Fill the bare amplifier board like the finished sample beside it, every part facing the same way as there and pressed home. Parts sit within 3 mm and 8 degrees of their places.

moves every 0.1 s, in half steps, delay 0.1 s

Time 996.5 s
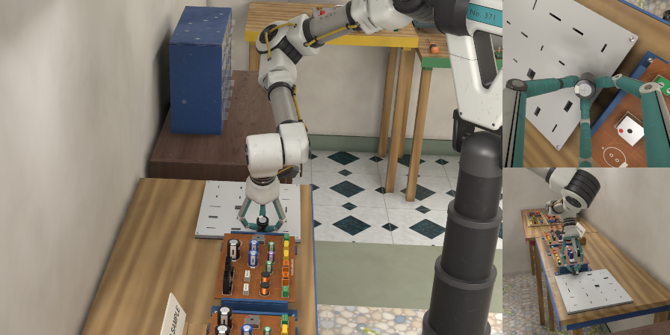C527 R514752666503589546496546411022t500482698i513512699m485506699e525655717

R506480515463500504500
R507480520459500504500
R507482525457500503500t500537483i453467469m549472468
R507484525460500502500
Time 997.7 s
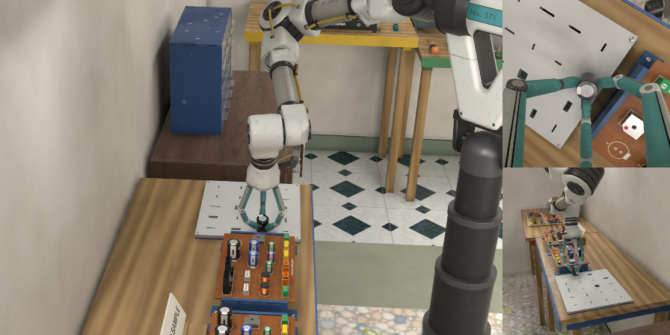C527 R514752667502595531495531405022t500484697i513513699m485508699e527643729

R503494474531500499500
R505492482
R506486494492500502500t500539482i454470471m548475470
R506482506475500504500i454469470m549474469
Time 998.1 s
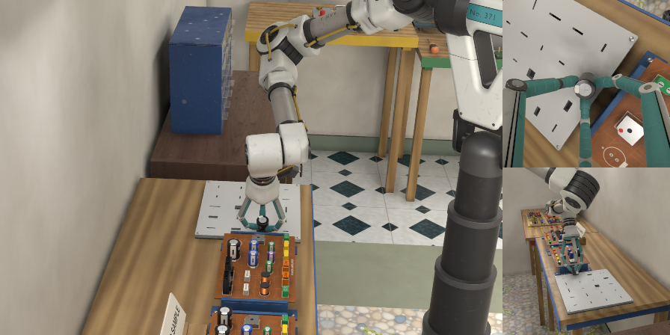C527 R514752666503589546496546411022t500482698i513511699m485506699e526655717

R506480515464500503500
R507480520460500502500
R507482525458500501500t500537483i453467469
R507484525460500502500
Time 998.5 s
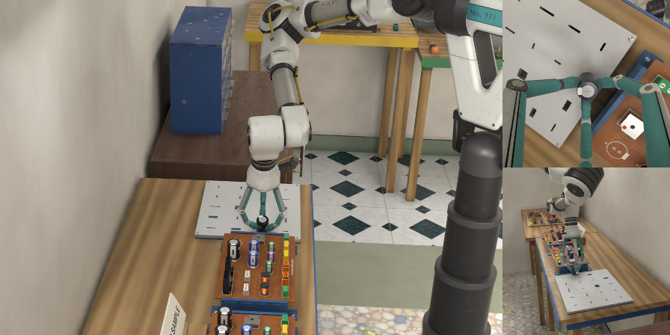C527 R514752667501596526496526404022t500485697i513514699m485508699e527645728

R507486520471500502500
R506486510
R504488498507502499500
R503488486526502499500
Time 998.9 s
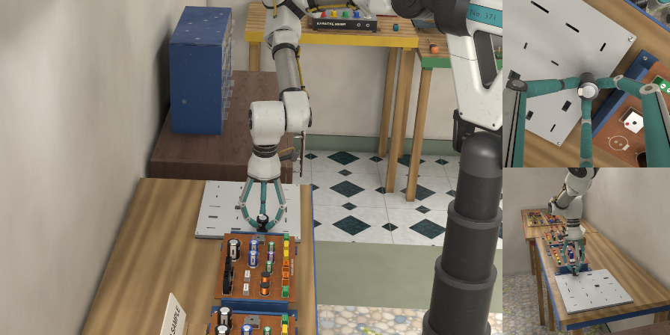C527 R514752669500599511496511401022t500485696i513514700m485509700e529631736

R504490477538502498500
R503492470544500500500i453467469m549472469
R504494468547500499500
R504494468544500500500
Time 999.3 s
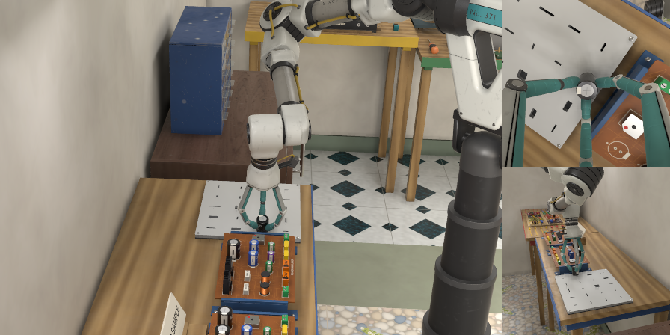C527 R514752667502595531495531405022t500484697i513513699m485508699e527644729

R503494474531500499500
R505490482t500538483i454469470m548474470
R505486496493500501500t500539482i454471471
R506482506476500502500i454469470m549474469
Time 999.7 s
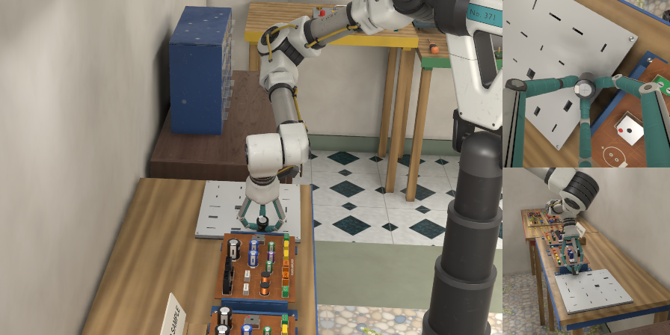C527 R514752666503589545496546411022t500482698i513512699m485506699e526656718

R506480515463500504500
R507480520459500504500
R507482525457500503500t500537483i453467469m549472468
R507484525460500502500i453467470m549472469
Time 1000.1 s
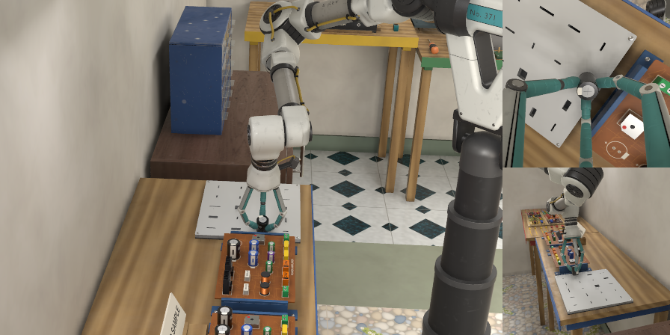C527 R514752667501597526496526404022t500484696i513514699m485508699e528645728

R505486519472502500500
hold
R504488498507502499500
R504488484526500499500
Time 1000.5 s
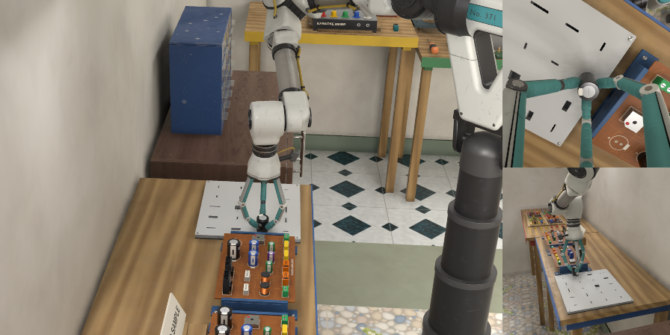C527 R514752669501599511495511401022t500485696i513515700m485509700e529631737

R505490475538500498500
R503492470544500500500
R504494468545500498500
R504494468544500500500
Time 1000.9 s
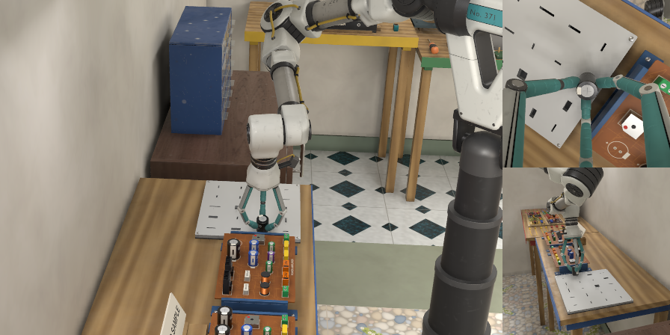C527 R514752667502595531496531405022t500484697i513513700m485508700e528645729

R503494474532500500500
Rt500538483i454469470m549474470
R505488487i455471471m548476470
Rt500541481i455471472m548476471
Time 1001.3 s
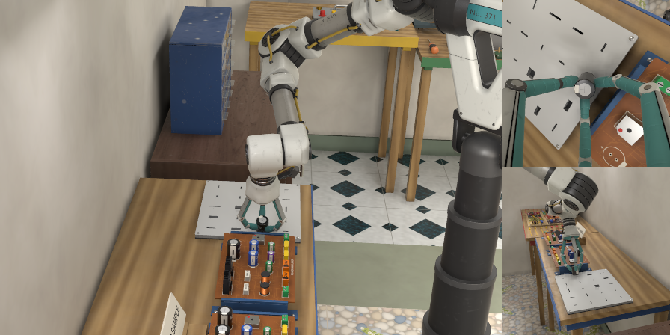C527 R514752666502589546496546411022t500482698i513512699m485506699e527657717

Rt500539482i454469470m549474469
hold
hold
R505486491495502502500
R504482500481502501500
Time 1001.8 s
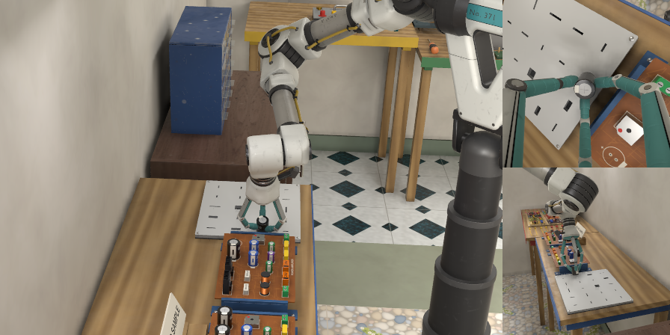C527 R514752666502589546496546412022t500481698i513512699m485506699e527657717

R506480510469500501500
R506482517464500503500
R507484520462500502500
R506488522462500502500
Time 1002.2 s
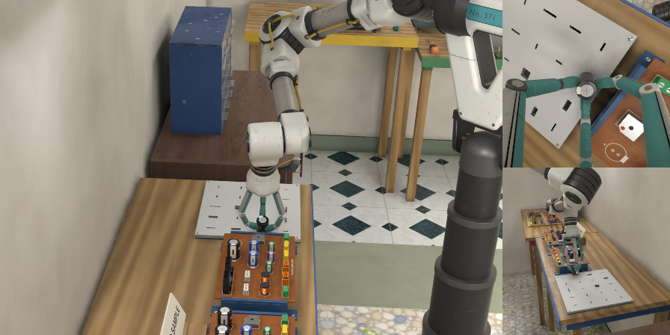C527 R514752667502594533496533406022t500484697i513513699m485507699e528649726

R505490519469500503500
hold
R505492503498502499500
R503492490519502499500
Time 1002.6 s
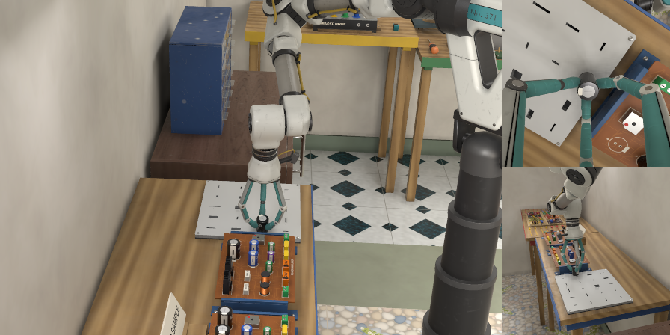C527 R514752668500599515496515401022t500485696i513514699m485508700e529635735

R505490480533502498500
R504490472542500499500
R503488470545500498500
R504488468547500499500
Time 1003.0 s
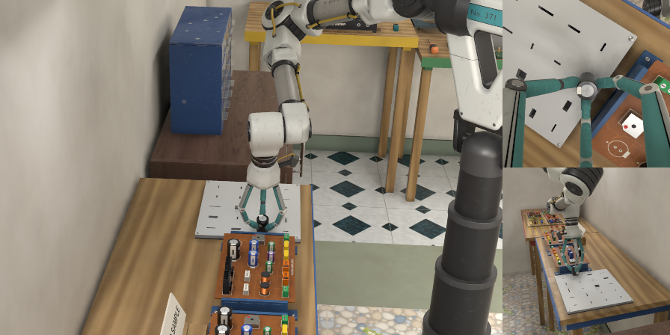C527 R514752667501596529495529404022t500484697i513513699m486508699e528646729

R505488471539500499500
R504486477
R505482487503500502500
R504478500482502504500
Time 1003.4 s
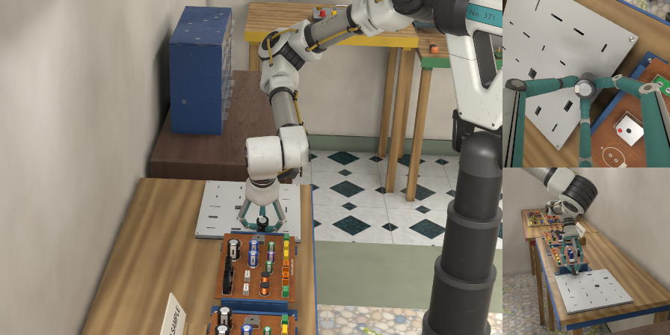C527 R514752666503587549496549413022t500482698i513512699m485506699e527659715

R506478510469502503500
R506480515461500503500
R507482520457500503500
R507486525457500503500
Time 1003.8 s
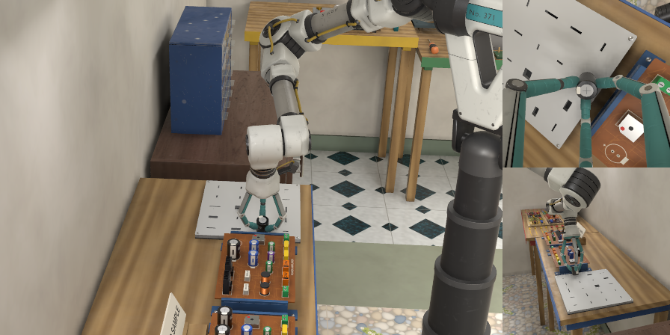C527 R514752667502593536496536407022t500483697i513513699m485507699e528651725

R507490520464500503500
R506492513478500502500
R506492501498502499500
R504492489517502498500
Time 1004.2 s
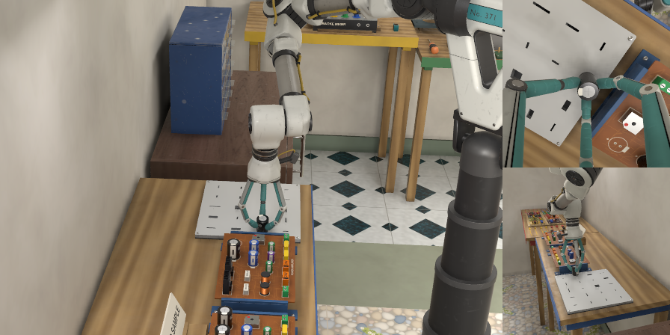C527 R514752668500599515496515401022t500485696i513514700m485508700e529635735

R505490480533502498500
R504490472542500499500
R503488470545500498500
R504488468547500499500
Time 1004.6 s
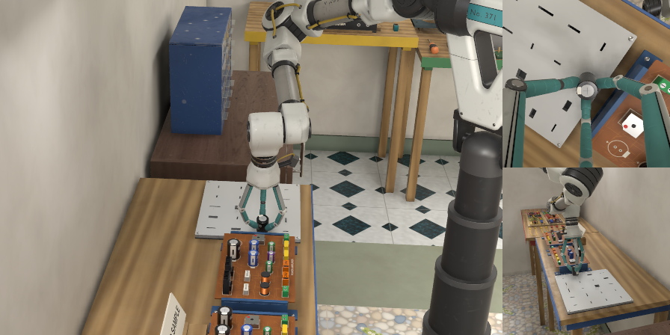C527 R514752667502596529495529404022t500484696i513514699m485508700e529647729

R505488471538500501500
R505484475525500500500
R505482487503500502500
R505478498483500502500
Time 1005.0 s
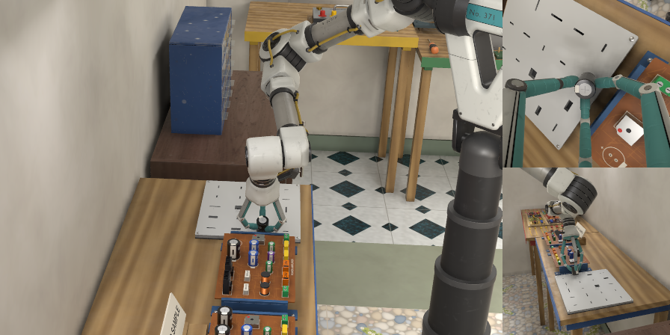C527 R514752666503587549496549413022t500482698i512512699m485506699e528660716

R507478508467502502500
R506480515460502502500
R507482520457500503500
R506486522457500503500
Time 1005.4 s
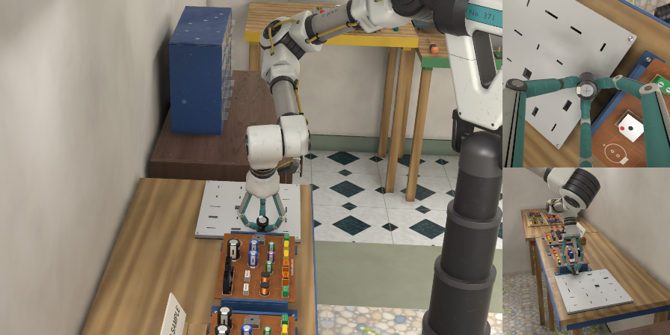C527 R514752667502593536496536407022t500483697i513513699m485507700e528652725

R507488520464500503500
R506492513
R506492501497502501500
R504492489519502499500
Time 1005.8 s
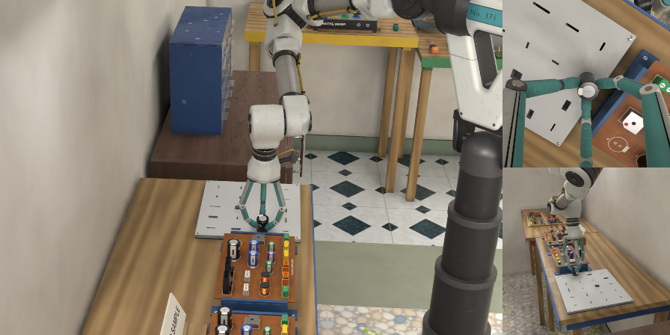C527 R514752668500599515496515401022t500485696i513515700m485508700e530636735

R505490480533502498500
R504490472540500498500
R504488468545500498500
R504490465547500499500
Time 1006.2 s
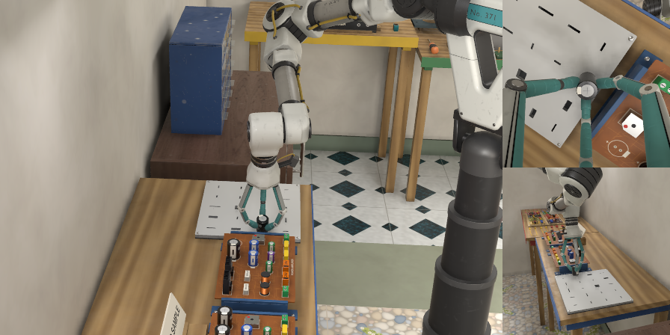C527 R514752667502596529495529404022t500484696i513514699m486508700e529647729

R504488468539500499500
R505484475
R505482487503500502500
R505478498482500504500
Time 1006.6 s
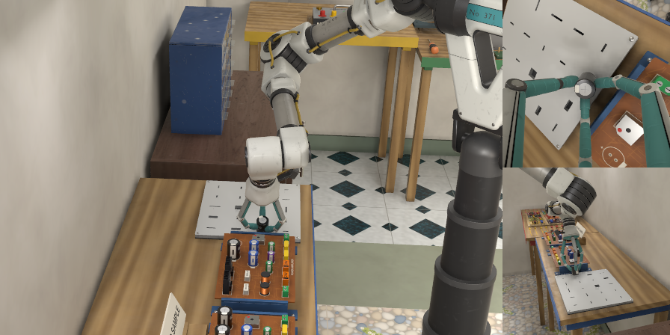C527 R514752666503587549496549413022t500482698i512512699m485506699e528661715

R505478507467502502500
R506480515460500502500
R505482519457500503500
R506486522457500503500
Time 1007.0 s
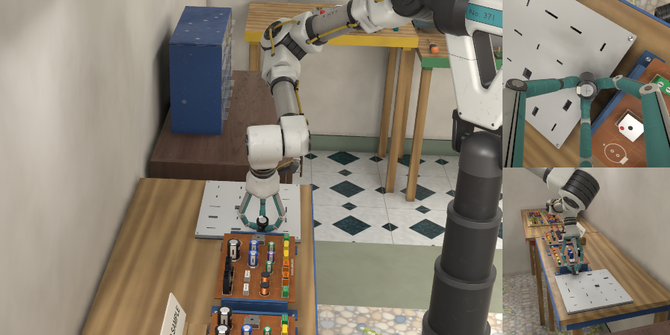C527 R514752667502593536496536407022t500483697i512514699m485507700e529652725

R507488520464502503500
R506490513
R506492506488500500500
R506490501496500500500
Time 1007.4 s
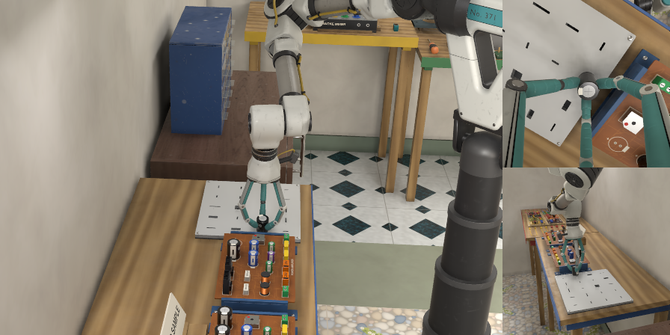C527 R514752668501599515495515401022t500485696i513515700m486508700e530636736

R506490501
hold
hold
R505490496507502499500
